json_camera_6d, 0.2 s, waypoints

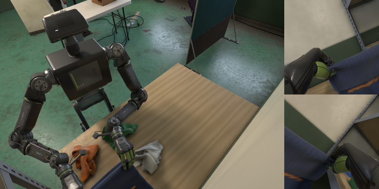R -233 457 741, 46 88 13, 44 -10 -89, 2, tips 18 35 126, 22 53 126, 7 52 127, -13 48 122, -28 49 109. L -77 341 831, 24 97 1, -44 10 89, 3, tips 14 -34 125, 22 -52 126, 2 -51 126, -13 -48 122, -27 -49 110. Base. Camera 1849, -5 -65 -76
{"right": {"position": [-0.233, 0.457, 0.741], "rotation": [0.772, -0.470, 0.428, 0.437, -0.097, -0.894], "gripper": 0.002, "thumb": [0.018, 0.035, 0.126], "index": [0.022, 0.053, 0.126], "middle": [0.007, 0.052, 0.127], "ring": [-0.013, 0.048, 0.122], "little": [-0.028, 0.049, 0.109]}, "left": {"position": [-0.077, 0.341, 0.831], "rotation": [-0.865, 0.219, -0.451, -0.440, 0.099, 0.892], "gripper": 0.003, "thumb": [0.014, -0.034, 0.125], "index": [0.022, -0.052, 0.126], "middle": [0.002, -0.051, 0.126], "ring": [-0.013, -0.048, 0.122], "little": [-0.027, -0.049, 0.110]}, "base": [0.000, 0.000, 0.000]}

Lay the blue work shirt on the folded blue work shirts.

{"right": {"position": [-0.239, 0.459, 0.755], "rotation": [0.772, -0.471, 0.427, 0.444, -0.082, -0.892], "gripper": 0.000, "thumb": [0.020, 0.073, 0.107], "index": [0.018, 0.028, 0.116], "middle": [0.005, 0.040, 0.120], "ring": [-0.013, 0.047, 0.122], "little": [-0.028, 0.050, 0.109]}, "left": {"position": [-0.083, 0.343, 0.845], "rotation": [-0.865, 0.221, -0.451, -0.442, 0.092, 0.892], "gripper": 0.000, "thumb": [0.019, -0.073, 0.107], "index": [0.018, -0.030, 0.116], "middle": [0.005, -0.041, 0.120], "ring": [-0.012, -0.044, 0.120], "little": [-0.027, -0.050, 0.109]}, "base": [0.000, 0.000, 0.000]}
